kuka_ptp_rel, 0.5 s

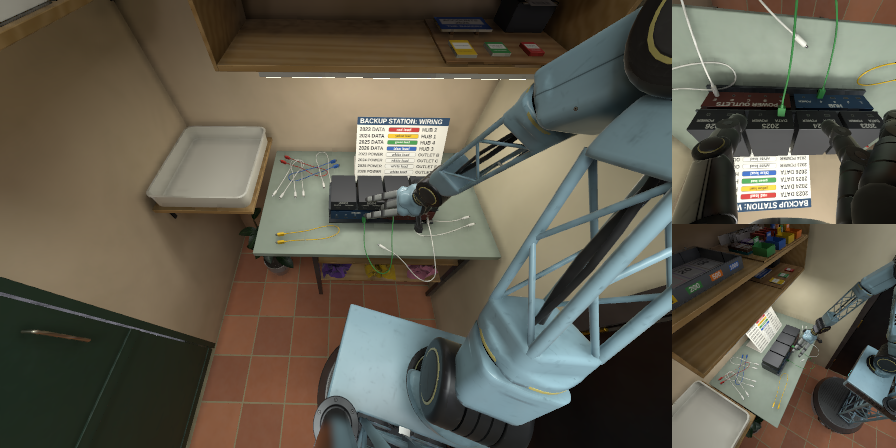R joints 3 19 16 138 -45 -1 -49, 578 142 199, 38 19 -91, -29 95 8, 107, tips 0 -66 184, 30 125 157, 0 64 184, -30 122 159. Torso joints 597. Base. Camera 8 223 896, 53 16 -83, 28 -96 0

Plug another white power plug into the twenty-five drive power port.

GRIP(63.3)
SET_thumb({thumb_x 0.0, thumb_y 13.5, thumb_z -2.2})
SET_middle({middle_x 0.0, middle_y -18.3, middle_z -2.2})
